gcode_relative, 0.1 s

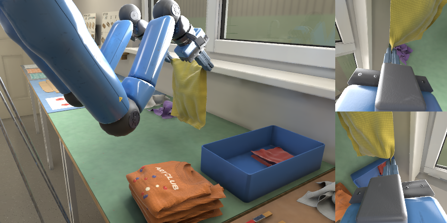R 614 -28 1077, 71 0 -71, 71 0 71, 2. L 613 211 1075, 71 0 -71, -71 0 -71, 2. Base. Camera 41 -688 1209, 51 80 -32, 84 -54 0

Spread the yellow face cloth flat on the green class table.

T1 G91 G1 X0.0 Y0.0 Z0.0 A0.0 B0.0 C0.0 S0.8
T2 G91 G1 X0.0 Y0.0 Z0.0 A0.0 B0.0 C0.0 S1.5
